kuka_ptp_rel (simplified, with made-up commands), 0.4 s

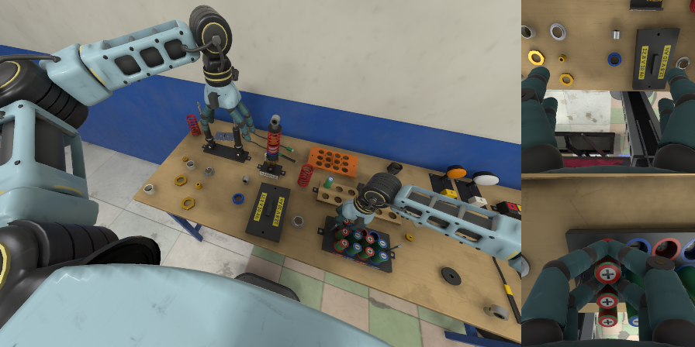R joints 74 50 -101 108 -108 71 -27, 418 -186 857, 0 0 -100, -2 -100 0, 0, tips 19 -6 131, 19 5 131, -19 5 130, -19 -6 130. L joints 105 55 -92 102 -80 98 -42, 470 238 1116, 0 0 -100, 0 -100 0, 112, tips 19 66 131, 19 -66 131, -19 -66 131, -19 66 131. Torso joints 757. Base. Camera 123 24 1447, 55 19 -81, 32 -95 0

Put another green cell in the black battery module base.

R: PTP_REL {A1 0.70, A2 0.52, A3 0.43, A4 0.98, A5 0.57, A6 0.89, A7 0.12}
R: GRIP(13.8)
R: SET_thumb({thumb_x 0.1, thumb_y -15.1, thumb_z 4.0})
R: SET_index({index_x 0.0, index_y 21.6, index_z 6.2})
R: SET_middle({middle_x 0.0, middle_y 18.1, middle_z 6.0})
R: SET_ring({ring_x 0.0, ring_y -20.0, ring_z 5.8})
L: PTP_REL {A1 0.01, A2 0.05, A3 0.01, A4 0.06, A5 0.01, A6 0.00, A7 0.02}
